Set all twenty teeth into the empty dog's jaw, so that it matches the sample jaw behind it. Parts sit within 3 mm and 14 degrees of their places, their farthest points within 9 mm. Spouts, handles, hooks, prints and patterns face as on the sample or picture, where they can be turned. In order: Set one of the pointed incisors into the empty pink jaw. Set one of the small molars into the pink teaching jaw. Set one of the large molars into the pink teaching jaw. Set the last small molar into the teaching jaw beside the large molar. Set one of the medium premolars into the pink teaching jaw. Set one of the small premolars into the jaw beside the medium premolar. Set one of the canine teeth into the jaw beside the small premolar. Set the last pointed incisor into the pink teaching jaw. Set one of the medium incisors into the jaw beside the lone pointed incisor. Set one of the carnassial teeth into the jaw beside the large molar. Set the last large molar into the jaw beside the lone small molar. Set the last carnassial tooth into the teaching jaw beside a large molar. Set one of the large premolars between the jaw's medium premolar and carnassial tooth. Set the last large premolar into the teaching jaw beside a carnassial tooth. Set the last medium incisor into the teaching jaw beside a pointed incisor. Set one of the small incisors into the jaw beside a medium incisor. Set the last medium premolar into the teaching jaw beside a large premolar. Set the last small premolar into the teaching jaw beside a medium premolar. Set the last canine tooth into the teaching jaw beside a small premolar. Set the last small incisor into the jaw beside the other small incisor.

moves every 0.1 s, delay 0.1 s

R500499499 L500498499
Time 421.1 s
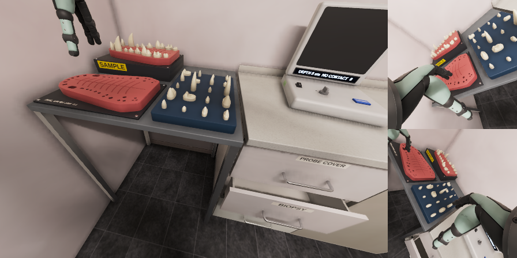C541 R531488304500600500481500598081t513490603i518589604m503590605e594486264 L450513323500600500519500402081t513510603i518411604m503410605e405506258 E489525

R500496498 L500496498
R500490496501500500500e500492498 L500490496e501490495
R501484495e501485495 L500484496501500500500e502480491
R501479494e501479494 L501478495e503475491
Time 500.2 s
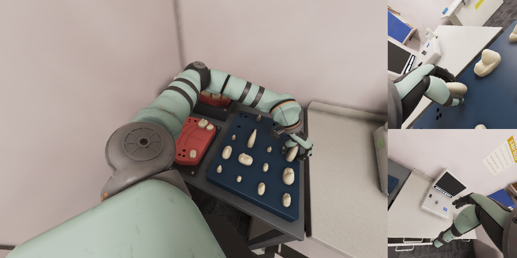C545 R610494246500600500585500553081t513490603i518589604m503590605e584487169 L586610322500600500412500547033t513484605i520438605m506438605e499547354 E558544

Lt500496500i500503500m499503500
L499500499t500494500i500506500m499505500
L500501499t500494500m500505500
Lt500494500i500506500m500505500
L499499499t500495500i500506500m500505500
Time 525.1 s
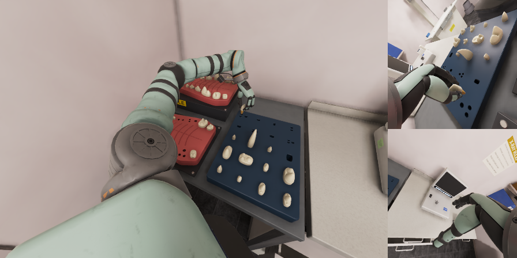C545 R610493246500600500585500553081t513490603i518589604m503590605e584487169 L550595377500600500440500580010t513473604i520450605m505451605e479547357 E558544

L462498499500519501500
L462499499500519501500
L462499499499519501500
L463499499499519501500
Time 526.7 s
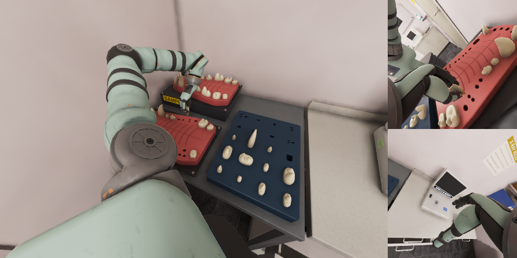C545 R611493246500600500585500553081t513490603i518589604m503590605e585487169 L485595378501600500551499586010t513473604i520449605m505451606e449532351 E558544

L463498499500519501500
L464499499500519501500
L464499499500518501500t499493498
L463498500500518500500t499494499m500504499
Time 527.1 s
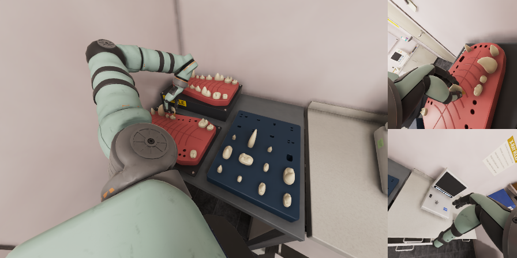C545 R611493246500600500585500553081t513490603i518589604m503590605e585487169 L469595378500600500573500568010t513473604i520449605m505451606e440528345 E558544

L463498500500519500500
L463499499501519500500
L463499499501519501500t500493498i500503499
L464499499500519501500e482492481
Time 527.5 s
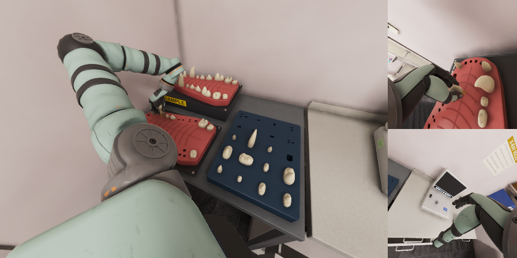C545 R611493247500600500585500553081t513490603i518589604m503590605e585487169 L452596378500600500590500544011t512474605i520450605m505451606e432522338 E558544

L464500499500519500500
L464501499500519500500
L465502499500518500500t500491498i499504499m500505498
L467503499500517500500t500490497
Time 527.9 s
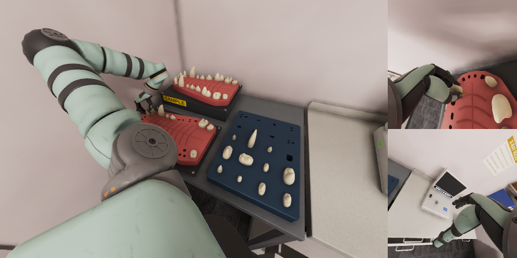C545 R611494247500600500585500553081t513490603i518589604m503590605e585487170 L436597378500600500599500516011t513474605i521450605m505451606e425518328 E558544

L472505499501514500500
L478507499501511500500
L487507499500507500500e495503495
L494506499
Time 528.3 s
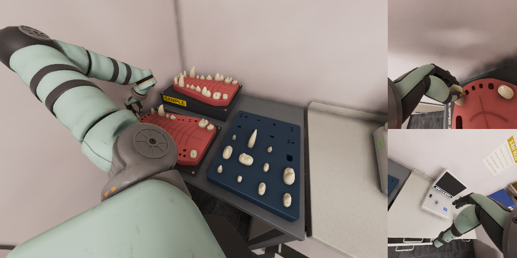C545 R611494247500600500585500553081t513490603i518589604m503590605e585487170 L425600378500600500600500496010t512473604i520450605m505451606e420516322 E558544

L498503499501501501500
L500500499
hold
hold
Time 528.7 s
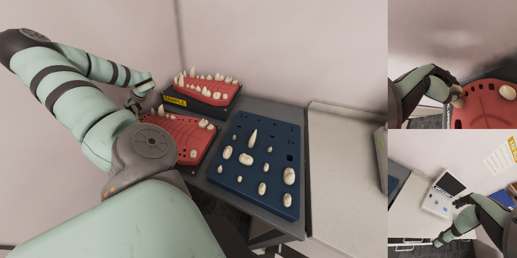C545 R611493247500600500585500553081t513490603i518589604m503590605e585487170 L424602378500600500600500494010t512473604i520450605m505451606e420517321 E558544

hold
hold
L499500498t502486495i498508497m500508496
L498501497500501500500t503480492i498510496m499511494
L499503498500502500500i498511496
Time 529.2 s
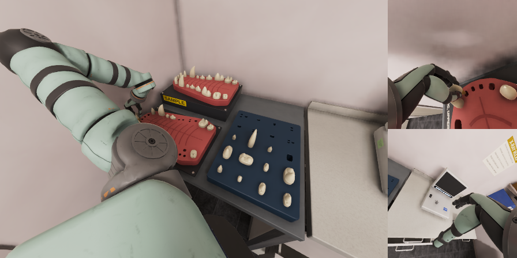C545 R611494247500600500585500553081t513490603i518589604m503590605e585487170 L424603378500600500600500494010t513473604i520450605m506451606e420517321 E558544

L499506498t501486495i498507497m499508496
L500509498
L500511499
L500511499
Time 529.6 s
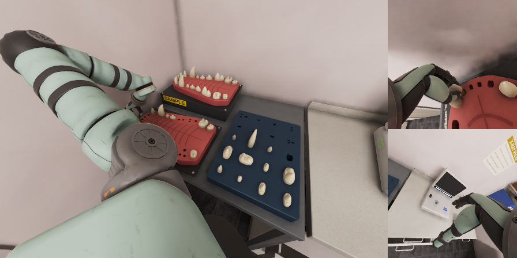C545 R611493247500600500585500553081t513490603i518589604m503590605e585487170 L424606378500600500600500493009t513473604i520450605m505452605e420518323 E558544

L500510499
L500507499
L500505498500501499500
Lt501485495i499508497
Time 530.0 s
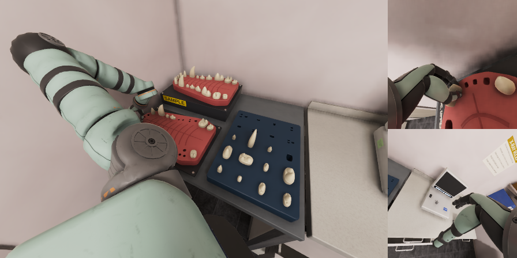C545 R611494247500600500585500553081t513490603i518589604m503590605e585487170 L424610378500600500600500492009t513473604i519450605m505452605e421519325 E558544

L500502498500500500500t501483494i499509497m500509496
Lt501481493i498510496
Lt501480492i498511496m500510495
Lt500485495i498508497m500508497
Lt500495499i500503499m500503499
L499501499t500501500i500499500m500499500
L499500499t500502500i500499500
Lt500502500i500498500m500498500
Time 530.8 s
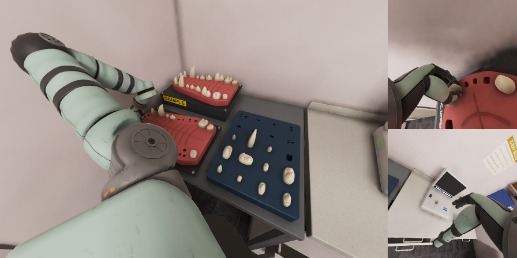C545 R611494247500600500585500553081t513490603i518589604m503590605e585487170 L424611378500600500600500492011t514474604i520449605m505451605e421519326 E558544

L500499499t500502500i500498500m500497500
L500497499t500506500i500494500m500491500
L500492499t499509500i500492500m500487500
L500486498t499507500m500490500e495498493
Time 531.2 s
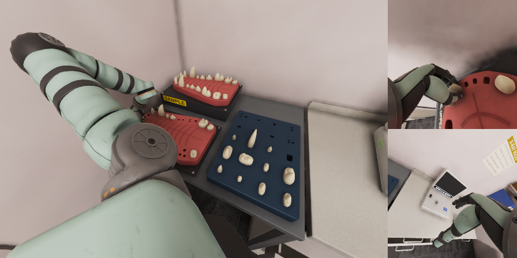C545 R611493247500600500585500553081t513490603i518589604m503590605e585487170 L424611378500600500600500492017t514476604i520447605m505448605e421519325 E558544

L504481497500499500500t499503500m500495500e495497492
L509477495500496500500e498495494
L520478492500491500500m500501500e502496500
L533480488500487500500e506499507
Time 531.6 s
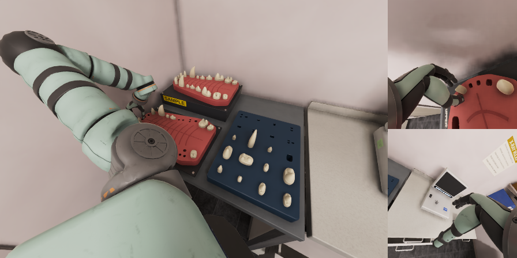C545 R611494247500600500585500553081t513490603i518589604m503590605e585487170 L426604377500600500600500495031t513483604i520440605m505439605e420518322 E558544

L542483486500485500500
L546485485500483500500
L548486484500481500500
L549487483499481499500
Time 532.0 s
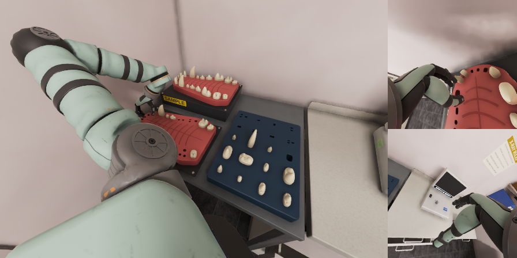C545 R611494247500600500585500553081t513490603i518589604m503590605e585487170 L443596372500600501599500517030t513483604i520440605m505439605e424518327 E558544

L548487483499481499500
L547488483500481500500
L546488483500482500500
L543489485499484499500
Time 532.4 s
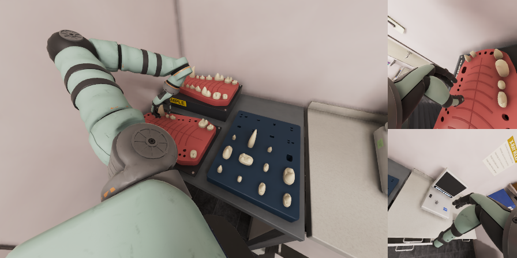C545 R611494247500600500585500553081t513490603i518589604m503590605e585487170 L464591365499600501590500545030t513483604i520440605m505439605e431521336 E558544

L538491487499485499500
L533492488500487500500
L527493490500490500500
L521494491500492499500
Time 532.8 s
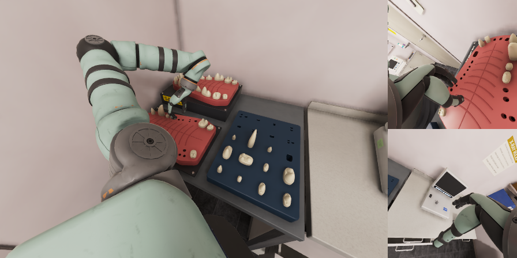C545 R611494247500600500585500553081t513490603i518589604m503590605e585487169 L481587360499600501577500563030t513483604i520440605m505439605e439525344 E558544

L515495494500493499500
L510496495500495500500
L505497496
hold
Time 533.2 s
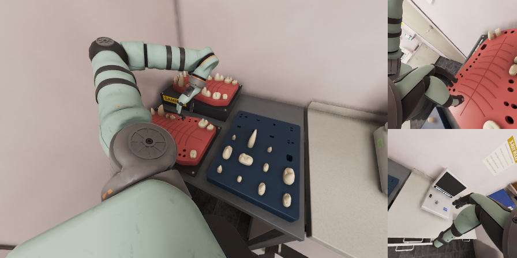C545 R611494247500600500585500553081t513490603i518589604m503590605e585487169 L489586358499600500570500571030t513483604i520440605m505439605e443527346 E558544

L500498499500500499500
hold
hold
hold
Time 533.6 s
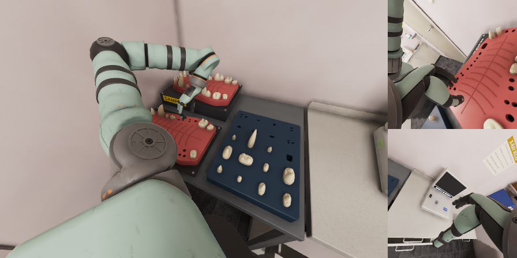C545 R611494247500600500585500553081t513490603i518589604m503590605e585487169 L489585358500600500570500571030t513483604i520440605m505439605e443527347 E558544

R499495498e499496500 L499495498e501497500
R498488497e498489500 L499488498e500491500
R498481497e497482499 L499481499e500485501
R498476497e497478500 L499476498e500482501
R499472497e496476502 L499472498e500481501
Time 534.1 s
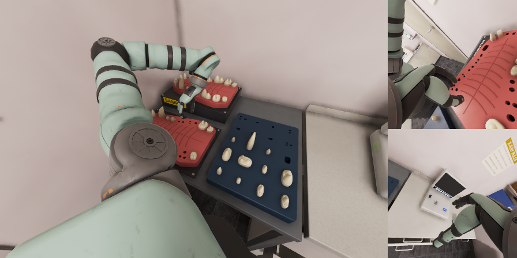C545 R611493247500600500585500553081t513490603i518589604m503590605e585486170 L490585358500600500570500571030t513483604i520440605m505439605e443527347 E558544

R500474498e496477502 L500474499e500482501
R501478499e497479501 L500478499e500482501
R501480499e498480500 L501480499e500483501
R501481499e499480499 L501480499e500483501
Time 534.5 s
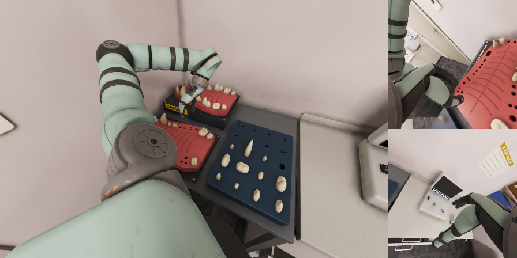C544 R614492249500600500585500553081t513490603i518589604m503590605e586486173 L493584360500600500570500571030t513483604i520440605m505439605e446529349 E558544

R500480498e499479499 L500479499e500481501
R499479498e499479500 L499478498e500481500
R500479498e499480500 L499479498e500482501
R500480498e500480500 L500480498e501483501
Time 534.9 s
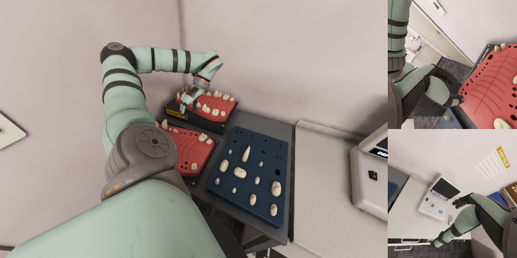C544 R616493250500600500585500553081t513490603i518589604m503590605e586486173 L495585361500600500570500571030t513483604i520440605m505439605e447530350 E558544

R500481498e500480500 L500480498e501482501
R501484499e501482499 L500482499e501483501
R501489498e502486498 L500488499e501487501
hold
